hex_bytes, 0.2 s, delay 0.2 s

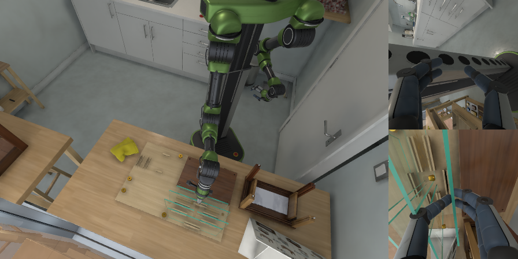R 102 1062 296, 2 100 7, 33 -7 94, 0, tips 0 -9 144, 12 6 146, -12 7 146. L 516 1085 1067, -48 50 72, 45 84 -29, 41, tips 0 30 146, 12 -29 146, -12 -29 147. Base. Camera 2038, 5 83 55, 100 -6 0

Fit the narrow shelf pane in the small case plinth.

70585F65B84E6DB910FFF800800800800800800800800800806801803800800800ACE800800800800800800800800800800800800
